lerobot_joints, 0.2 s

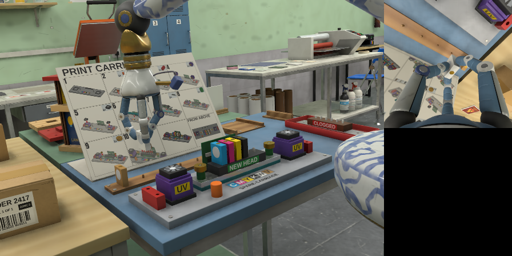R joints -29 50 9 66 -7 64 -53, 549 325 94, 0 0 -100, -2 100 0, 22, tips 0 -4 144, 23 12 146, -23 12 146. Torso joints 518. Base. Camera -181 703 304, 80 -55 -24, -59 -81 -8
{"j1.pos": -28.9, "j2.pos": 49.7, "j3.pos": 8.7, "j4.pos": 66.3, "j5.pos": -7.3, "j6.pos": 64.4, "j7.pos": -53.2, "grip.pos": 15, "thumb_x.pos": 0.0, "thumb_y.pos": -4.4, "thumb_z.pos": 144.4, "index_x.pos": 23.0, "index_y.pos": 12.4, "index_z.pos": 145.7, "middle_x.pos": -23.0, "middle_y.pos": 12.2, "middle_z.pos": 145.9, "t1.pos": 517.8, "forward.pos": 0.0, "left.pos": 0.0, "turn_left.pos": 0.0}

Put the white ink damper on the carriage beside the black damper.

{"j1.pos": -26.2, "j2.pos": 42.0, "j3.pos": 9.3, "j4.pos": 73.8, "j5.pos": -6.7, "j6.pos": 64.9, "j7.pos": -54.9, "grip.pos": 5, "thumb_x.pos": 0.0, "thumb_y.pos": 10.2, "thumb_z.pos": 135.1, "index_x.pos": -0.6, "index_y.pos": -0.1, "index_z.pos": 133.3, "middle_x.pos": 0.5, "middle_y.pos": -0.4, "middle_z.pos": 133.4, "t1.pos": 517.7, "forward.pos": -0.1, "left.pos": 0.1, "turn_left.pos": 0.0}
